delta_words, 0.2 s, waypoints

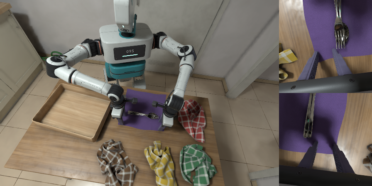R -56 786 381, 9 100 -2, -16 0 -99, 46. L 173 786 348, -9 100 2, 16 0 99, 42. Base. Camera 800, 5 80 59, 100 -6 0

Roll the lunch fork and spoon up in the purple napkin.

R down 4 tipaway 0 close 4 L left 1 down 5 away 1 tipaway 1 close 1 B500500500
